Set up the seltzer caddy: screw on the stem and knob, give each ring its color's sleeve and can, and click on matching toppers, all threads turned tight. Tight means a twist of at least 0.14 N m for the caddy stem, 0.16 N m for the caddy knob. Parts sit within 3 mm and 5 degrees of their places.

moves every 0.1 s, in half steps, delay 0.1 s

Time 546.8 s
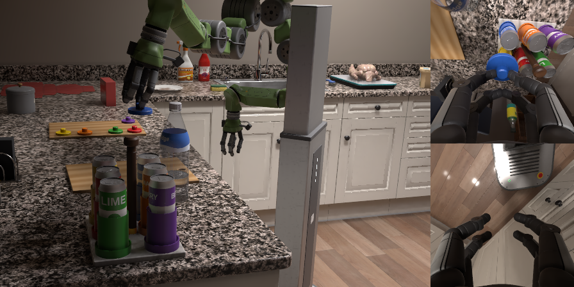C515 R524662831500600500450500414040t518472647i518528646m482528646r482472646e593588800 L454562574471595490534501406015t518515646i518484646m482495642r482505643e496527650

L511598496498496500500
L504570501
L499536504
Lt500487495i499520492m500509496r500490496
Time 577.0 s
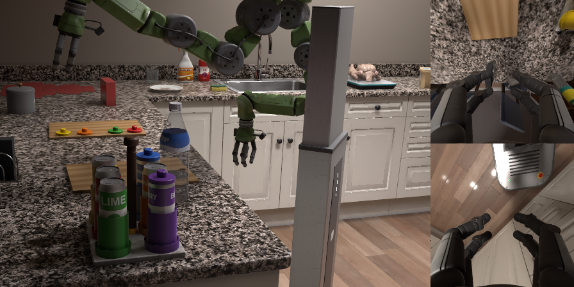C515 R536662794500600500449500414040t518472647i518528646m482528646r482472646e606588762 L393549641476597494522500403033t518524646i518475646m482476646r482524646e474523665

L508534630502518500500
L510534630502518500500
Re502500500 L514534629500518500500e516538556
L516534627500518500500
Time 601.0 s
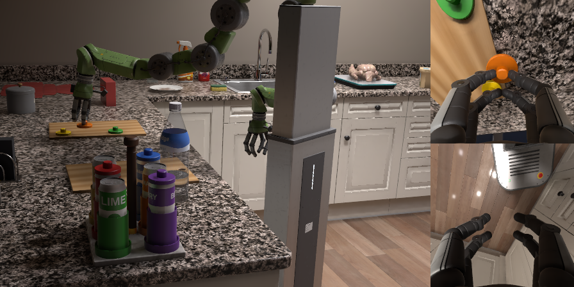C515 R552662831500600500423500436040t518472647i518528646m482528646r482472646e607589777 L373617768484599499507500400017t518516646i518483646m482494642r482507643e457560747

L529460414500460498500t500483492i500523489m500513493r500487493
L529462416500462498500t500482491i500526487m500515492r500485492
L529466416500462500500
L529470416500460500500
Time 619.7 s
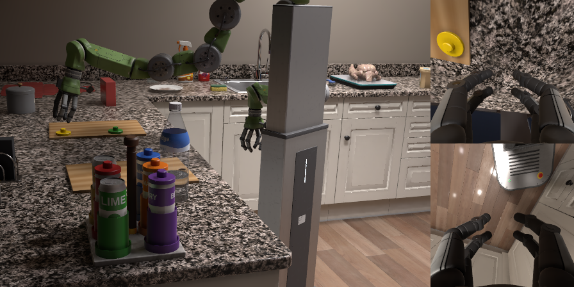C515 R549662849500600500422500437040t518472647i518528646m482528646r482472646e603589795 L362610745475596485549499413034t518525647i518475647m482475646r482525646e454562751

L483484556500524502500
L475494571500530502500
L471512580500534500500
L470526578500534502500
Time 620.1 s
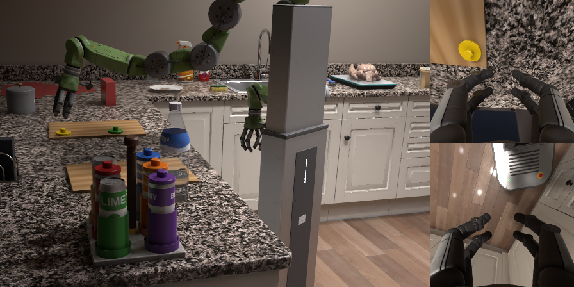C515 R549662849500600500422500437040t518472647i518528646m482528646r482472646e603589795 L357608757473596490533500406034t518525647i518475647m482475646r482525646e451559754

L474542575500534502500
L477548571502534502500
L483544556502526502500
L492536536500518502500
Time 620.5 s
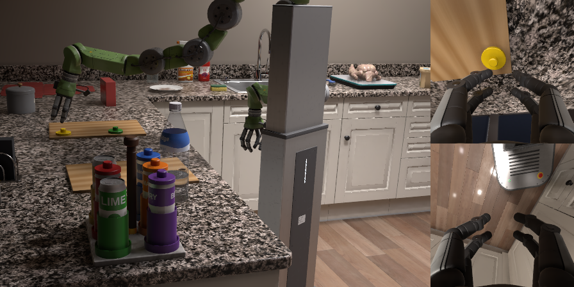C515 R549662849500600500422500437040t518472647i518528646m482528646r482472646e603589795 L351617773471596497509500400034t518525647i518475647m482475646r482525646e446557760

L499520516500510502500
hold
L504498499
hold
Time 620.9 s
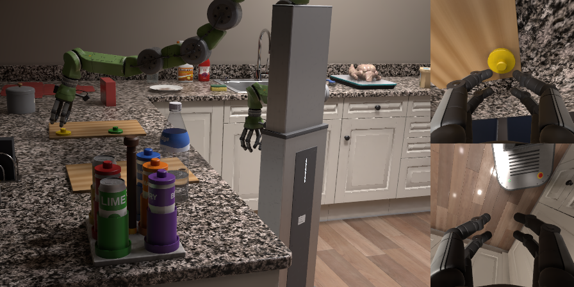C515 R549662849500600500422500437040t518472647i518528646m482528646r482472646e603589795 L350621776471596499503500400034t518525647i518475647m482475646r482525646e445557762

L502500502
L501514504
L501528504
L502532502
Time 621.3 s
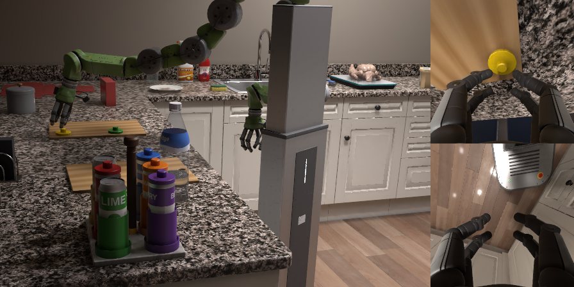C515 R549662849500600500422500437040t518472647i518528646m482528646r482472646e603589795 L350624777471596499503500400034t518525647i518475647m482475646r482525646e444557762

L502526502
L504514499
L504504499
hold
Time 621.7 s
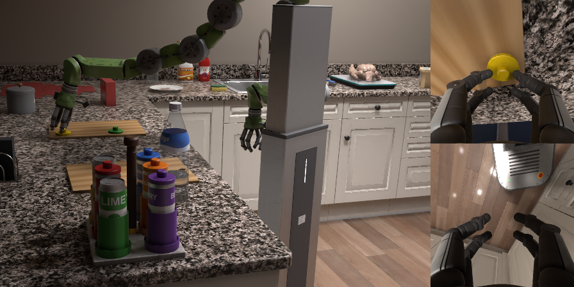C515 R549662849500600500422500437040t518472647i518528646m482528646r482472646e603589795 L350627777470595499503500400033t518525647i518476646m482475646r482525646e444557762

L504504499t501500500
Lt501497500i500502500m500502500r500498500
Lt500491500i500508500m500508500r500492500
Lt500488500i500511500m500511500r500488500
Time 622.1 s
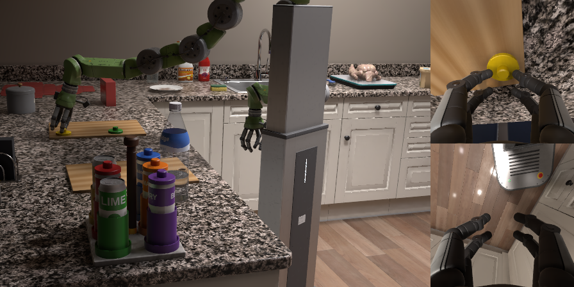C515 R549662849500600500422500437040t518472647i518528646m482528646r482472646e603589795 L350627777470596499503500400032t519524647i518476646m482476646r482524646e443557762

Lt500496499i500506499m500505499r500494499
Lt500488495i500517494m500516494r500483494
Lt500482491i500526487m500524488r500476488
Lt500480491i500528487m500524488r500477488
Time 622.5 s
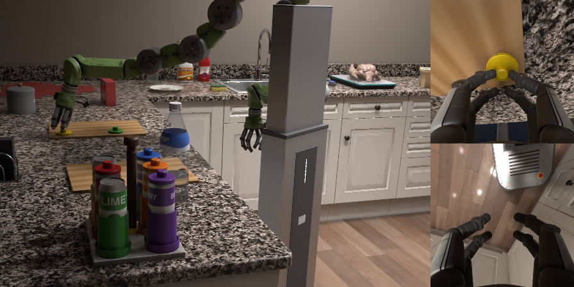C515 R549662849500600500422500437040t518472647i518528646m482528646r482472646e603589795 L350627777470596499503500400016t518516646i518484646m482494642r482506642e443557762

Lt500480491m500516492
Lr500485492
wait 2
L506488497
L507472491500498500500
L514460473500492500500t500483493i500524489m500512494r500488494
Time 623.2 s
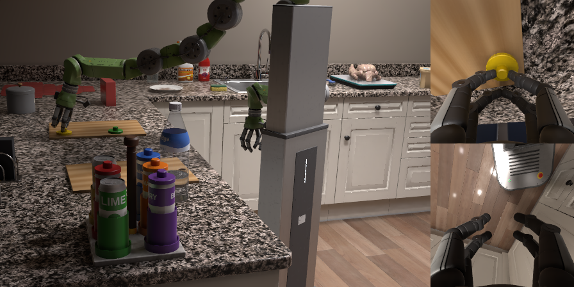C515 R549662849500600500422500437040t518472647i518528646m482528646r482472646e603589795 L350626776471596499503500400016t518515645i518484646m482495642r482505642e444558762

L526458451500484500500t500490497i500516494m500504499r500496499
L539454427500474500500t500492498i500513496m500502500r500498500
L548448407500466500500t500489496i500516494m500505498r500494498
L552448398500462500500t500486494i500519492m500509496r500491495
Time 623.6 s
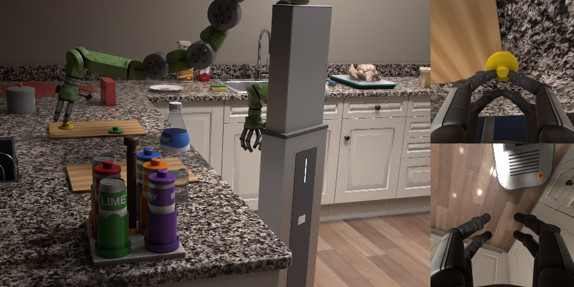C515 R549662849500600500422500437040t518472647i518528646m482528646r482472646e603589795 L356617765471595495517500402015t518516646i518484646m482494643r482506643e449561758

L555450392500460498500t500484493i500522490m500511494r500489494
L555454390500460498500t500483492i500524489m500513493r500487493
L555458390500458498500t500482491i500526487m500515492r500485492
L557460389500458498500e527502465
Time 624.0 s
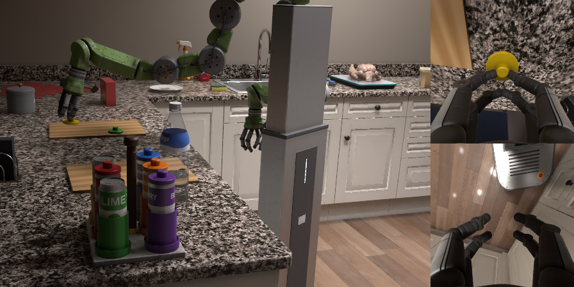C515 R549662849500600500422500437040t518472647i518528646m482528646r482472646e603589795 L368607739474596487548501412014t518515646i518484646m482494642r482505642e460564748

L557462389500456498500i500527487e521502466
L559464389500456498500m500515492r500484492
L561466389500454498500
L561468391498454498500
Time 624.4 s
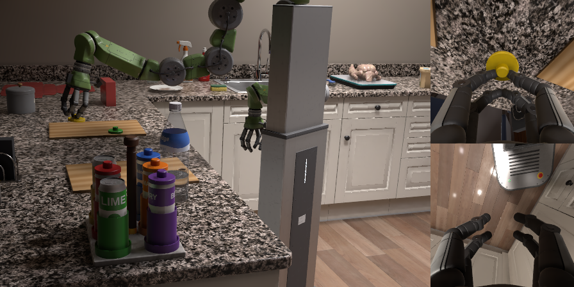C515 R549662849500600500422500437040t518472647i518528646m482528646r482472646e603589796 L378600719479596481569501428014t518514646i518484646m482494642r482505642e464564743

L561470393498456498500
L562472395498456500500
L562474395498454500500
L560474397498454498500
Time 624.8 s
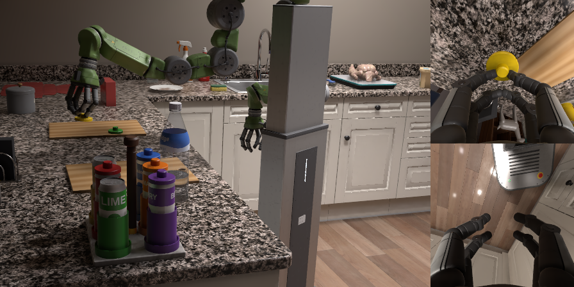C515 R549662849500600500422500437040t518472647i518528646m482528646r482472646e603589796 L391595696486596475589501454014t518514646i518484646m482494642r482505642e468562736

L560474397498456498500
L558476395498456500500
L557478393498456500500
L554480398498458500500
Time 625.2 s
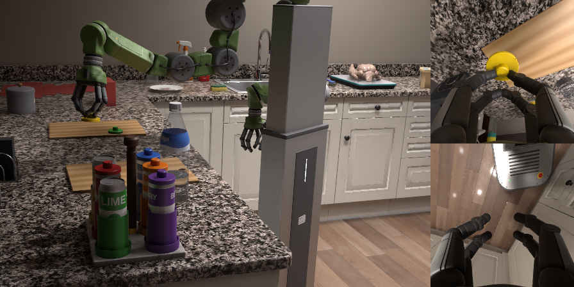C515 R549662849500600500422500437040t518472647i518528646m482528646r482472646e603589795 L403590674495596471599500485014t518514646i518484646m482494642r482505642e469558728

L547484405498462500500e493482455
L536490425498470498500e492488463
L526496449498480498500e494492475
L514498475498490500500e498496488
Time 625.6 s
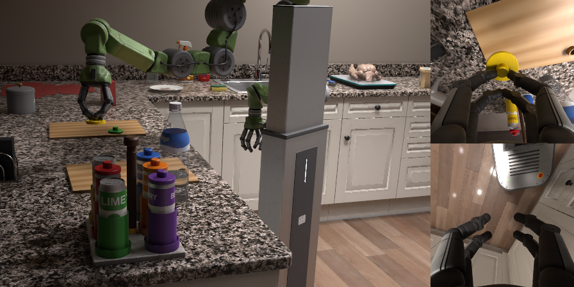C515 R549662849500600500422500437040t518472647i518528646m482528646r482472646e603590795 L412588655503595470600500510014t518514646i518484646m482494642r482505642e468554718

Le500500498
hold
hold
hold
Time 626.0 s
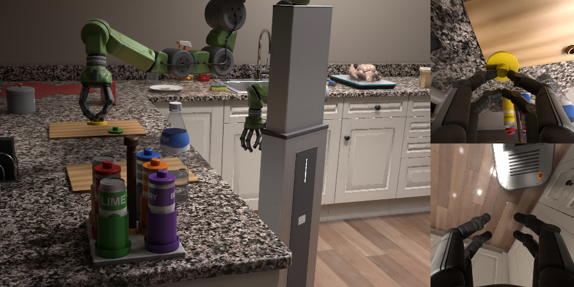C515 R549662849500600500422500437040t518472647i518528646m482528646r482472646e603590795 L413587653504595470599500513014t518514646i518484646m482494642r482505642e469553717

hold
L500500502
L500500502
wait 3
Li499528486r500485491 B493504500
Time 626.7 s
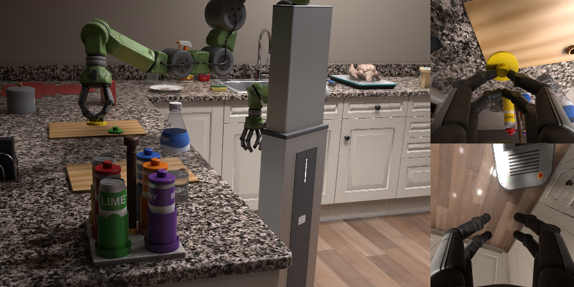C515 R549662849500600500422500437040t518472647i518528646m482528646r482472646e603590795 L413588653504595470599500513014t518514646i518484646m482494642r482505642e468553717

B482510500
B469518500
B459524501
B450528501
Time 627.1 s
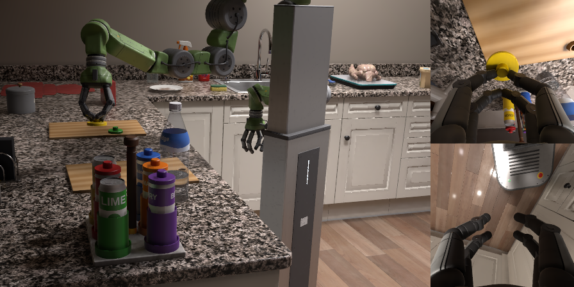C515 R551663841500600500423500437040t518472647i518528646m482528646r482472646e607589783 L415587646504595469599500512014t518514646i518484646m482494642r482505642e472553704

B446530501
B446531501
B450529501
B457525501
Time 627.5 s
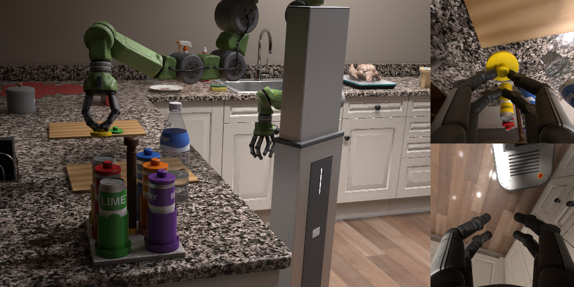C515 R559662814500600501423500437040t518472647i518528646m482528646r482472646e614590758 L424588617504595470599500513014t518515646i518484646m482494642r482505642e480553679

L498496512 B467519501
B478512501
hold
hold
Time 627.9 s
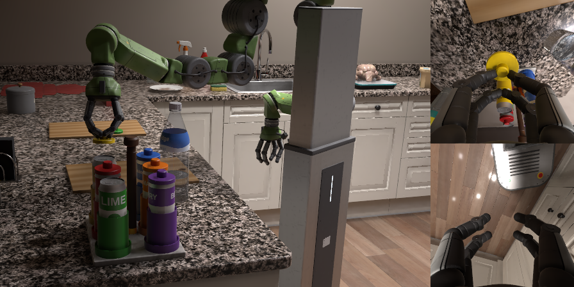C515 R563662800500600501423500436040t518472647i518528646m482528646r482472646e617590748 L428588604504595470599500513014t518515646i518484646m482494642r482505642e483553669

hold
hold
hold
hold
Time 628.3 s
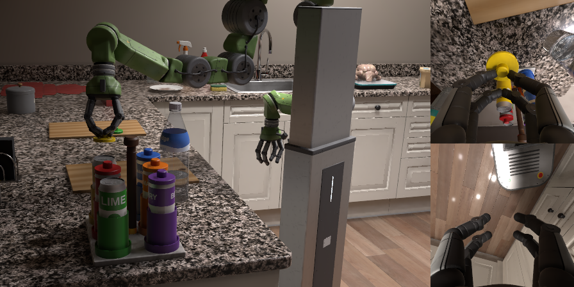C515 R563663802500600500423500436040t518472647i518528646m482528646r482472646e618590748 L428587606504595469599500513014t518515646i518484646m482494642r482505642e483553668

R503498495
Lt501482492i499528486m500516492
Li499528486
Li499528486
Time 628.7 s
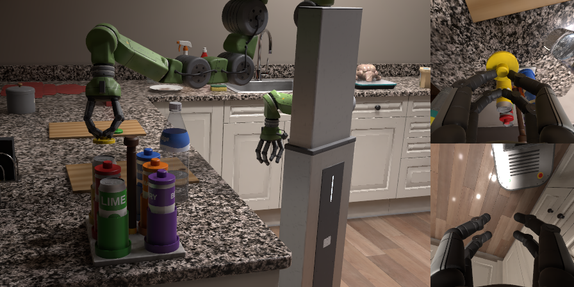C515 R563662801500600501423500436040t518472647i518528646m482528646r482472646e618590748 L428588604504595470599500513014t519514646i518484646m482494642r482505642e483553668

Li499528486
L502484500i499527486m500515492
L502456498500496500500
L503426493502494500500
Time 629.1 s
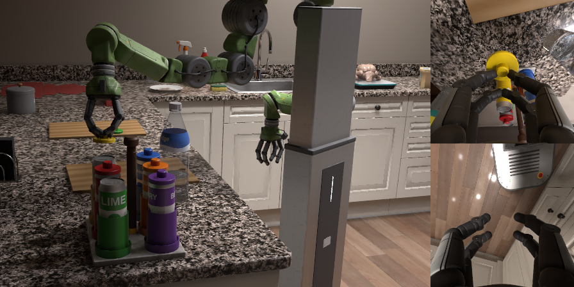C515 R563662801500600500423500436040t518472647i518528646m482528646r482472646e618590748 L428587605504595470599500513014t519515646i518485646m482494642r482505642e483553668

L502404488504492501500
L502396473504488501500
L501402455506486501500
L502418433506484501500
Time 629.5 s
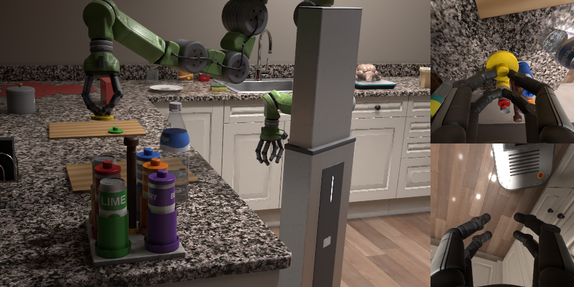C515 R563662801500600500423500436040t518472647i518528646m482528646r482472646e617590748 L428569602505596472598500519014t519515646i518485646m482494642r482505642e480539664

L502438413504480501500
L504454400502478502500
L508466396500480502500
L519482402496480501500e487456433
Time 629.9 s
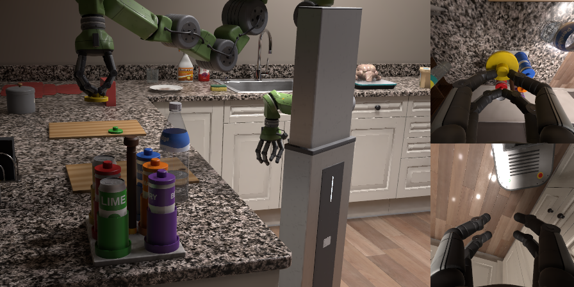C515 R563662801500600500423500436040t518472647i518528646m482528646r482472646e617590748 L428555582509597478594499535014t519515646i518485646m482494642r482505642e473516646

L531504412494480501500t499483492i500527487r500486492
L536536434494482499500
L534568458492484499500
L527592478492488499500
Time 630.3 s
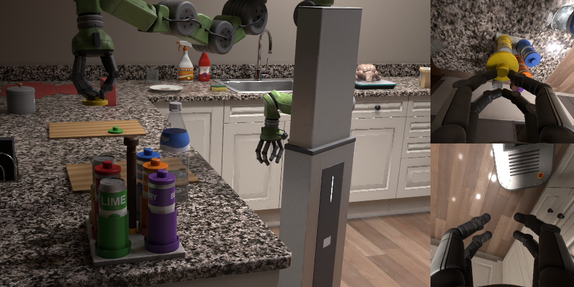C515 R563662801500600500423500436040t518472647i518528646m482528646r482472646e617589748 L434558565513597477588499547014t518515646i518485646m482494642r482505642e474516638

L517604491493492497500
L510596498495494497500
L504576501
L502548502
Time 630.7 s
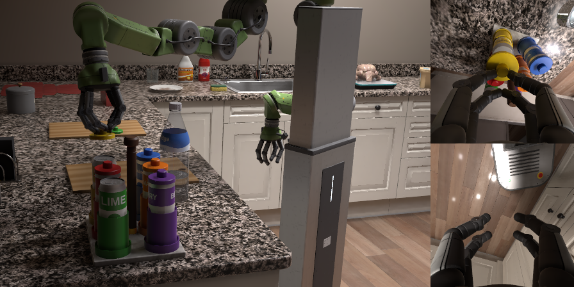C515 R563662801500600501423500436040t518472647i518528646m482528646r482472646e617589748 L437578563516595475585499553014t518515646i518485646m482494642r482505642e475529638

L503520504
hold
hold
hold
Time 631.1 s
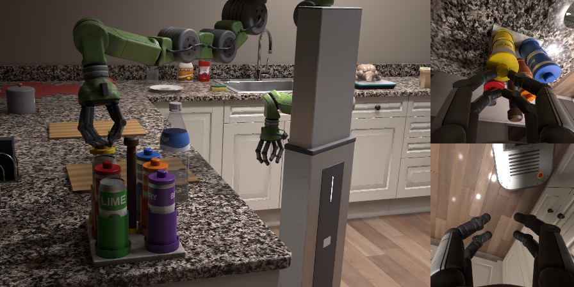C515 R563662801500600500423500436040t518472647i518528646m482528646r482472646e617589748 L437583563516595475585500553014t518515646i518485646m482494642r482505642e475531639

hold
L508510497507500505500
L513520492514500510500
L511524492511500508500
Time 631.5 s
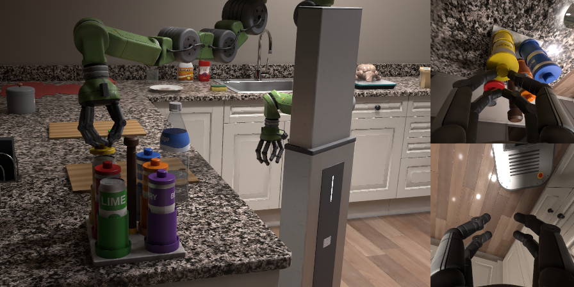C515 R563662801500600500423500436040t518472647i518528646m482528646r482472646e617589748 L438584562514596478585500553014t518515646i518485646m482494642r482505642e477529636

L506522499
L503522504502500502500
L501520504
L501528504i499527486r500485491
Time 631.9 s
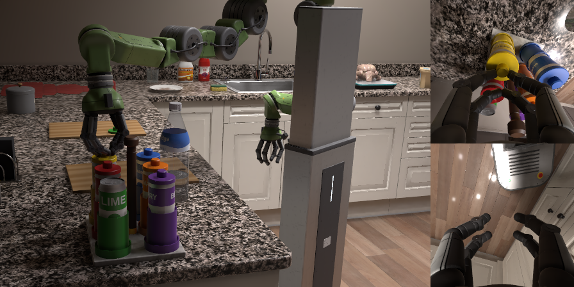C515 R563662801500600500423500436040t518472647i518528646m482528646r482472646e617589748 L439588561511598482585500553014t518515646i518485645m482494642r482505642e477529635

L501534504
L500534502t501481491i500527487m500516491
L500534502
hold
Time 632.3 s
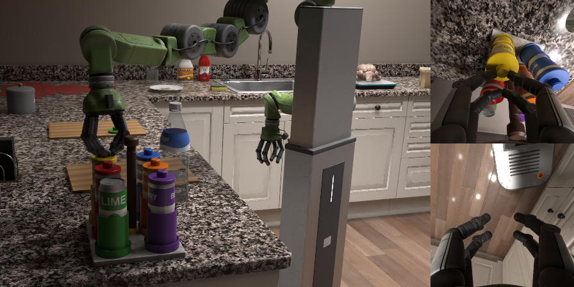C515 R563663801500600500423500436040t518472647i518528646m482528646r482472646e618589748 L439588562510598482585501553014t518514645i518484645m482494642r482505642e477529635

hold
L500516502
L500500502e501512506
L500484500e499506504
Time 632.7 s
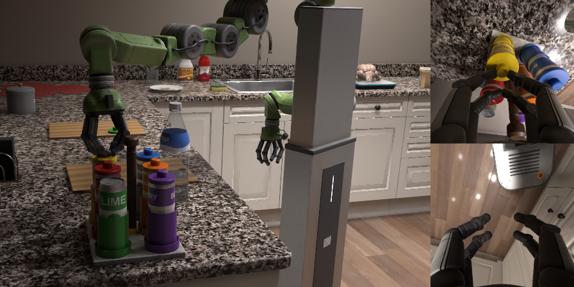C515 R563663801500600500423500436040t518472647i518528646m482528646r482472646e618590748 L439588562511598482585500552014t518514645i518485645m482495642r482505642e477529635

L500472502
L503470504
hold
hold
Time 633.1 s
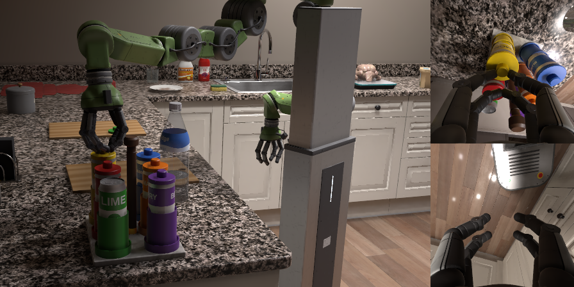C515 R563662801500600501423500436040t518472647i518528646m482528646r482472646e617590748 L438585561512598482585500552014t519515645i518485645m482495642r482505642e477529635

L503492504
hold
hold
L501496504
